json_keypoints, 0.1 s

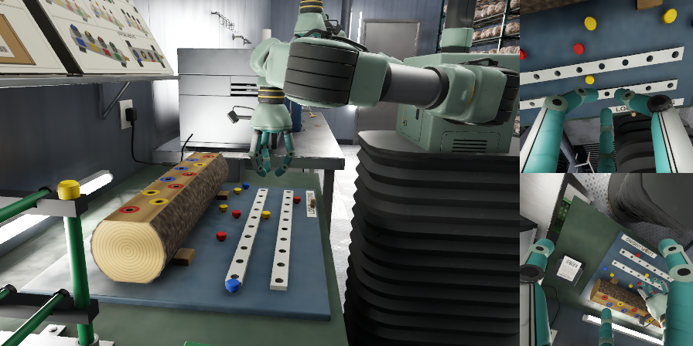R 362 -124 338, 0 0 -100, 0 100 0, 142, tips 0 -82 147, 71 41 147, -71 41 147. L 445 136 119, 0 1 -100, 34 -94 -1, 26, tips 0 21 146, 18 -11 146, -18 -10 147. Base. Camera 392 957 331, 9 -96 -26, -100 -10 2
{"right": {"points": [362.1, -124.5, 457.8, 361.6, -205.4, 337.7, 361.7, -43.3, 337.9], "thumb": [0.0, -81.8, 146.7], "index": [70.7, 40.8, 146.7], "middle": [-70.7, 40.8, 146.7]}, "left": {"points": [445.2, 134.7, 238.9, 453.2, 114.4, 118.7, 437.4, 157.3, 119.1], "thumb": [0.0, 21.0, 146.4], "index": [18.1, -10.5, 146.5], "middle": [-17.8, -10.3, 147.0]}, "base": [0.0, 0.0, 0.000]}

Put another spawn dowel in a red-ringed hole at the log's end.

{"right": {"points": [362.2, -124.4, 457.8, 361.7, -205.4, 337.8, 361.8, -43.3, 337.8]}, "left": {"points": [386.9, 107.9, 216.7, 395.9, 87.2, 96.6, 376.8, 128.9, 96.7], "thumb": [0.0, 20.5, 146.6], "index": [18.6, -10.2, 146.7], "middle": [-17.9, -10.4, 146.9]}, "base": [0.1, 0.0, 0.000]}
